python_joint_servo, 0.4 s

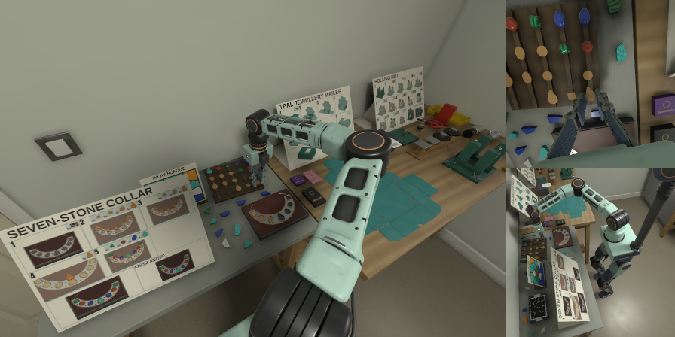R joints 66 81 78 88 -81 78 16, 541 -226 897, 1 0 -100, 8 -100 0, 22. Torso joints 416. Base. Head -29 43. Camera -7 95 1557, 64 -35 -68, -48 -88 0
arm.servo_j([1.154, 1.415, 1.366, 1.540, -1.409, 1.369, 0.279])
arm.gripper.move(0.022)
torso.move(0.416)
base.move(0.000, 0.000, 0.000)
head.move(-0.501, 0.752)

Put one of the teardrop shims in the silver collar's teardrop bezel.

arm.servo_j([1.172, 1.397, 1.391, 1.562, -1.397, 1.390, 0.280])
arm.gripper.move(0.021)
torso.move(0.415)
